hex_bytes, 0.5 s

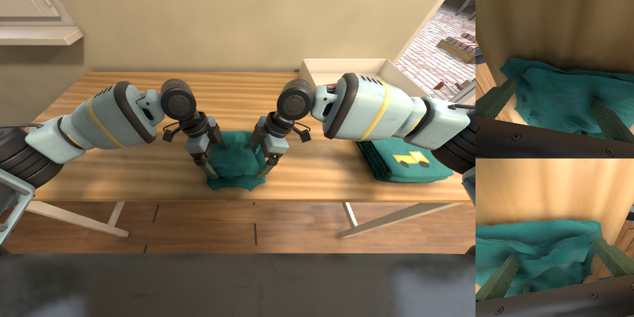R 54 402 280, -34 94 -10, 17 -4 -98, 110. L -59 402 279, 34 94 -10, 18 4 98, 110. Base. Head 0 55. Camera 1238, 0 82 57, 100 0 0

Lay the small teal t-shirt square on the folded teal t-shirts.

7C389C70288B85589144C7F974C6ED77585A76245F800800800800800
